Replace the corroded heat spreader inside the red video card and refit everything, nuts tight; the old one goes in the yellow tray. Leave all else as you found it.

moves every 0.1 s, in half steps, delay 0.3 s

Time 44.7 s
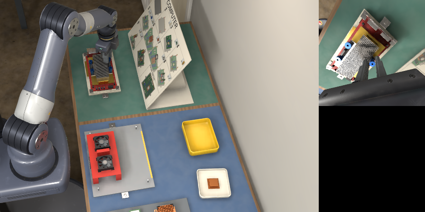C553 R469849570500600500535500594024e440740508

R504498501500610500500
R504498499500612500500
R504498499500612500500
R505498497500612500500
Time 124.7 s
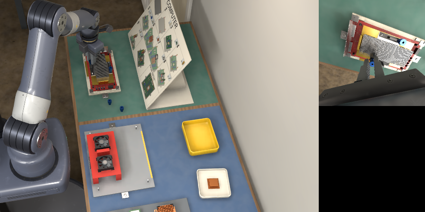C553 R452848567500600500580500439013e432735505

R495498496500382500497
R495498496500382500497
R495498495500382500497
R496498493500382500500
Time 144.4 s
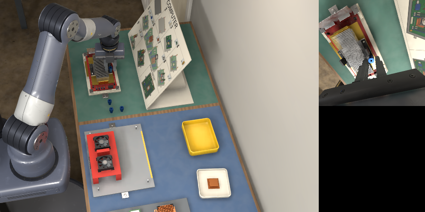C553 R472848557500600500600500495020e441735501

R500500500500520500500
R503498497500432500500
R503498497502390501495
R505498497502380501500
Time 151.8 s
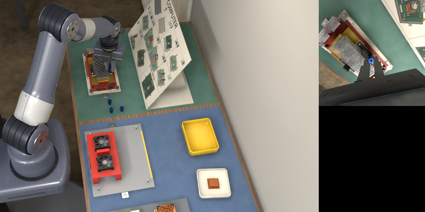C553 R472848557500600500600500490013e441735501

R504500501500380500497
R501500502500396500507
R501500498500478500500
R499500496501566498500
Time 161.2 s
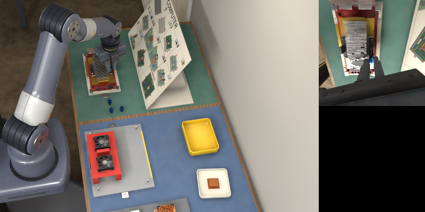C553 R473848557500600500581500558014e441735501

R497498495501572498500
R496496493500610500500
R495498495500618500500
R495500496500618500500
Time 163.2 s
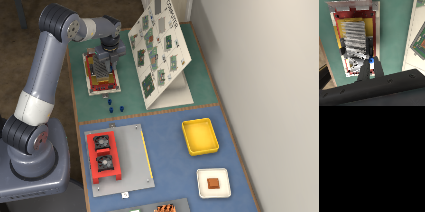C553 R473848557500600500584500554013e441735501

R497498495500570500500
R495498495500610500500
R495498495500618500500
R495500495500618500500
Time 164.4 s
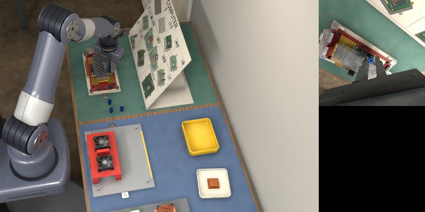C553 R472848557500600500583500444020e441734501

R503500497500390500500
R505500497500390500500
R504500499500390500500
R504500499500390500500
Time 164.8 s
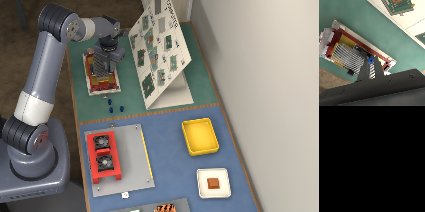C553 R472848557500600500594500465014e441735501

R504500501500390500500
R502500501500390500500
R502498501500398500500
R500498500500436500500
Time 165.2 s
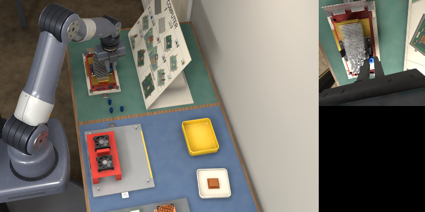C553 R473848557500600500593500536014e441735501

hold
R500496500
R501494498
R499492498
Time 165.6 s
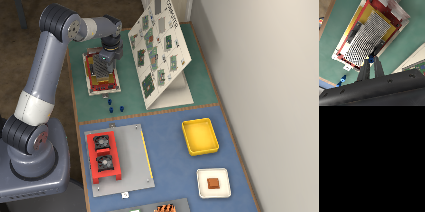C553 R473848557500600500539500592014e442735501

R499492498
hold
hold
hold
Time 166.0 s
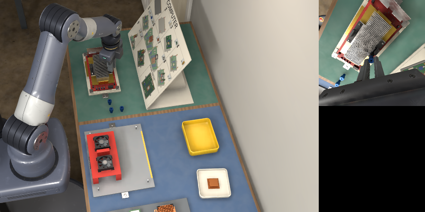C553 R473848557500600500538500592014e441735501

R501488498
R501476496500502500500
R505470481500514500500
R511472461500528500500
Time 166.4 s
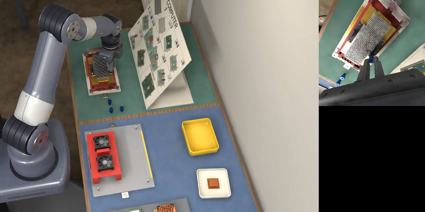C553 R473847557500600500538500592014e441735500

R515482444500542500500
R518492434500552500500
R521498429500556500500
R522500427500556500500
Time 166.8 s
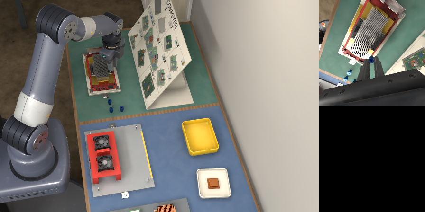C553 R475841552500600500552500586014e440731496

R522500427500558500500
R520500429500556500500
R518508432500552500500
R516522442498546499500
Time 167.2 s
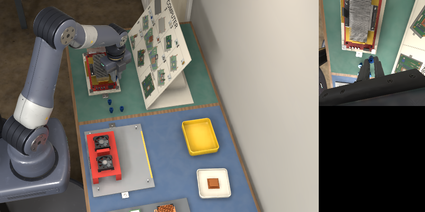C553 R479841539500600500579500561014e441727487

R512546464498528499500
R504562486
R501554498
R498536499
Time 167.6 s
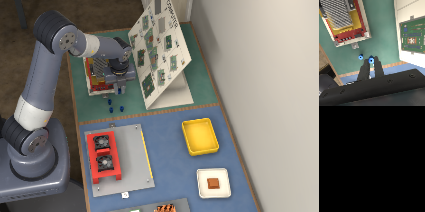C553 R483845523500600500597500522014e442725481

R499522498
R499516498
hold
hold
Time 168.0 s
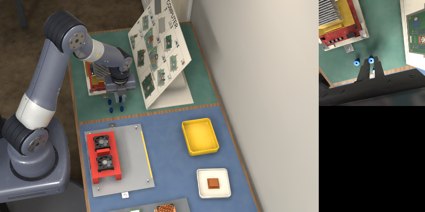C553 R484856523500600500598500521014e448729486

R498502499500500500510
R498500499500500500508
hold
R501498498
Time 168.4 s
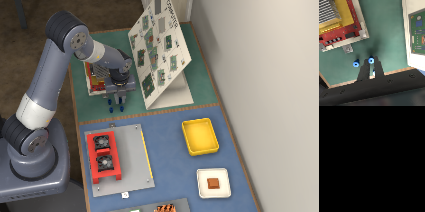C553 R484857523500600500598500521014e449730487

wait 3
R499486498
R499472498
R501452498
R497436503500500500494
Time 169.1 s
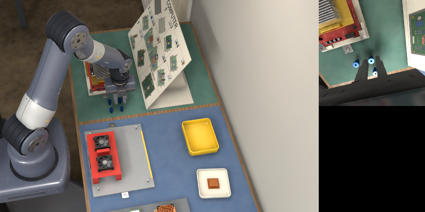C553 R484857523500600500598500521022e449730487

R474448528
R450470555
R436488574
R431496579
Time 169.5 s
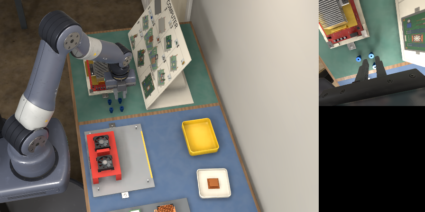C553 R483847523500600500598500521016e444726482

R431500579
R430500580
R431500579
R437500570
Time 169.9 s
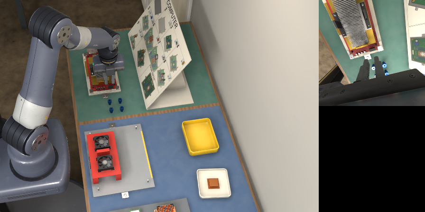C553 R471843538500600499598500521016e437726488

R456510548
R476520529
R491522512
R498518501
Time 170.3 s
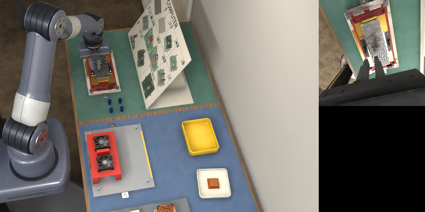C553 R456844556500600499598500521016e432729497

R499510498
R501502498
hold
R501498498502500501484
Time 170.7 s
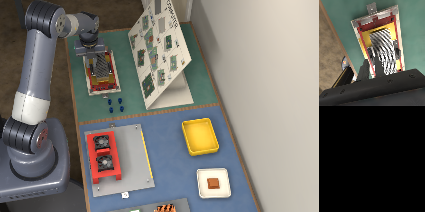C553 R453848560500600500598500521016e432732501

hold
hold
hold
hold
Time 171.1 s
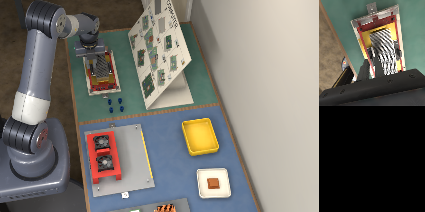C553 R453849560500600500598500521010e432732501

hold
R501490498
R500478500
R495466511
R490462528
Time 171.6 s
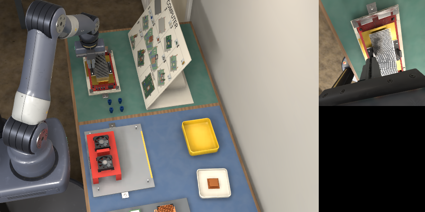C553 R453849560500600500598500521003e432732501

R482474557
R473490582
R469500591
R468500593
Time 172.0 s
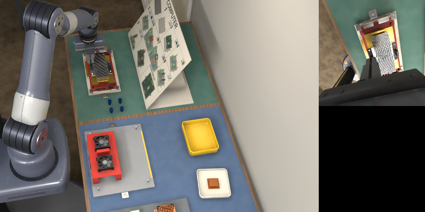C553 R452842563500600501598500521003e430731500

R471500592
R471500592
R472506586
R476518574
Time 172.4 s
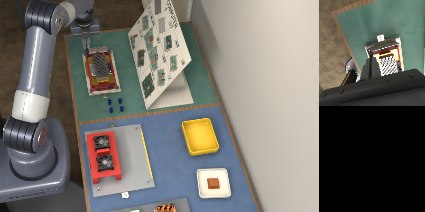C553 R446841583500600500598500521003e428740512

R486538542
R496552514
R500544500
R499526498
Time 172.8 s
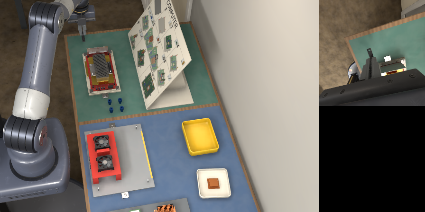C553 R440843602500600500598500521003e426754524

R499510498
hold
hold
R501500498
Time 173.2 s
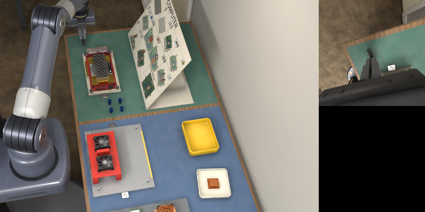C553 R440852604500600500598500521003e426759527

R501502498
R501504498
R501506498
R501508496
R501508498
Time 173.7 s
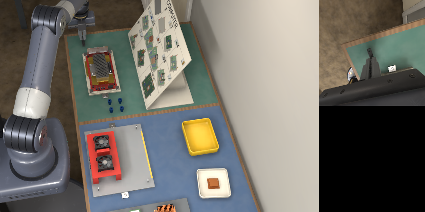C553 R440853604500600500598500521003e426759528

R499506498
hold
R501498498
hold
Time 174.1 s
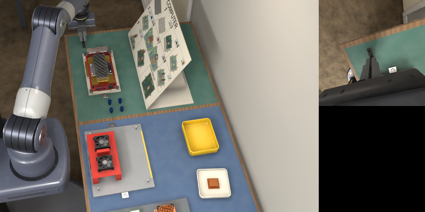C553 R440855604500600500598500521003e426760528

hold
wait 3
R498498499500500500512
hold
hold
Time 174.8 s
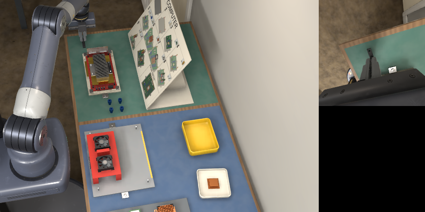C553 R440855603500600500598500521003e427760528

hold
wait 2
R501488498
R501474498
R502450494
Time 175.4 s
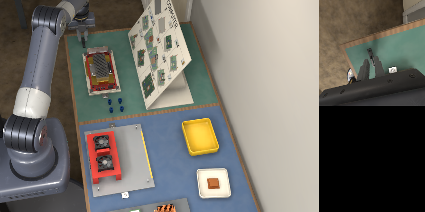C553 R440855604500600500598500521015e426760528

R508438488
R532456459
R554484430
R566494417
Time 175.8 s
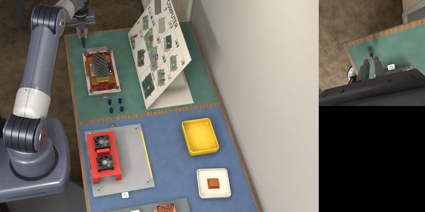C553 R440849603500600500598500521015e426757526

R567498415
R569498413
R567498413
R566498417
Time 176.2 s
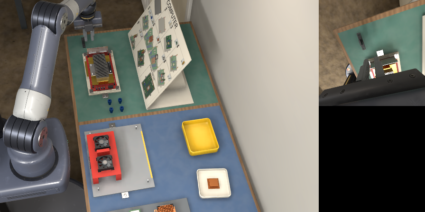C553 R450844591500600501598500521015e431746517

R560500423
R542510445
R524520467
R511524484
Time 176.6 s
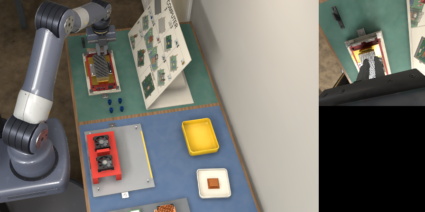C553 R465844572500600501598500521015e437738507

R504518495
R501508498
hold
R499498498500502500484
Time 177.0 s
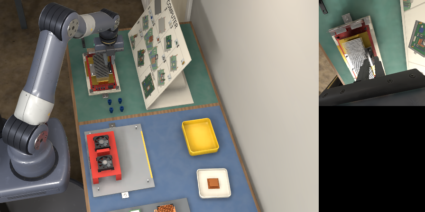C553 R471847564500600501598500521015e440737504

hold
hold
hold
hold
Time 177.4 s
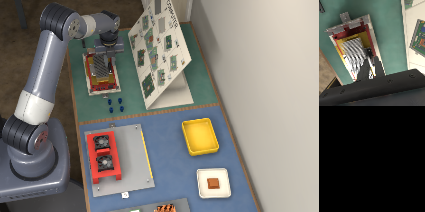C553 R471849564500600500598500521015e441738504

hold
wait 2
R500490500
R498478501
R492466512
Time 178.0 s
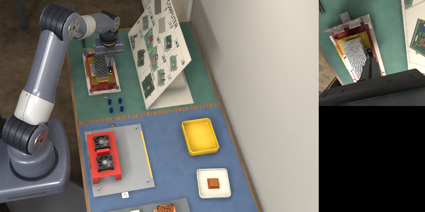C553 R471849564500600500598500521003e441737504

R484462529
R471476554
R460492576
R456500585
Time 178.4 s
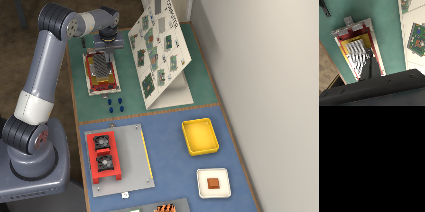C553 R470843566500600500598500521003e440736504

R453500587
R453498587
R455500587
R459506582
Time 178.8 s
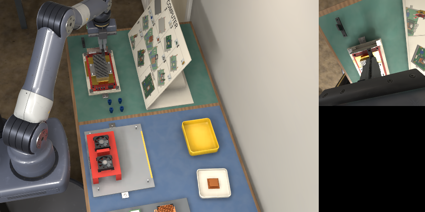C553 R462842583500600500598500520003e436742511

R462518570
R476538541
R492552512
R500544500
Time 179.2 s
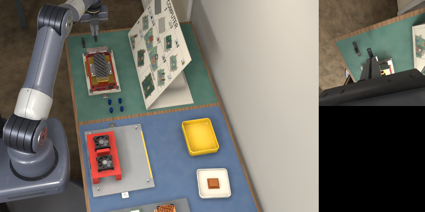C553 R452843602500600500598500520003e433755523

R501528498
R501512498
hold
hold
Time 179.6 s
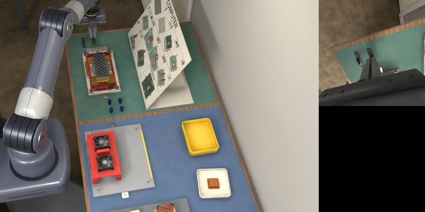C553 R450852606500600500598500521003e432763529

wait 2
R499502496501500498500
R499506496
R499508498
R501508498
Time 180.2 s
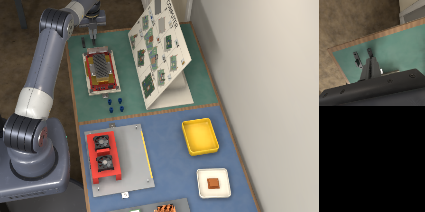C553 R451854606500600500598500521003e432764529

R501506498
R501506498
hold
R501498498
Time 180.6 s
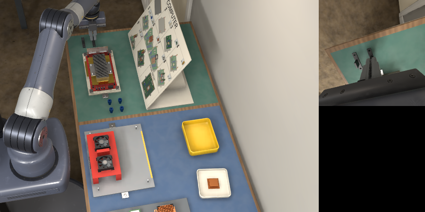C553 R450855606500600500598500521003e432764529

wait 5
R499498498500500500512
hold
hold
hold
hold
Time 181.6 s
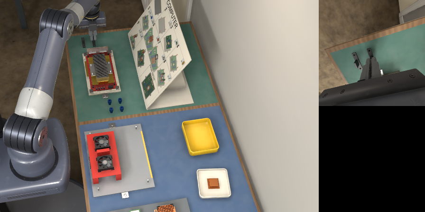C553 R451855606500600500598500520007e432764529

hold
R500490500
R501478498500498500540
R503460490500498500540
R504452478500500500540
R512466447
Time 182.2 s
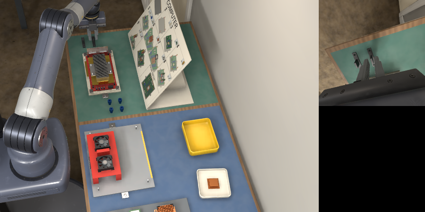C553 R451854606500600500598500521015e432764529

R522488419
R526496404
R524498403
R526498404
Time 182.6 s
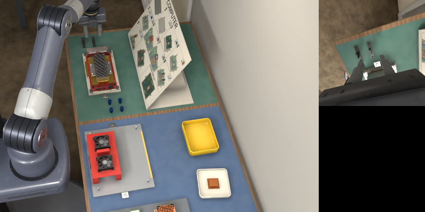C553 R451847602500600500598500521044e432756524

R526498404
R525498409
R520502420
R512514447
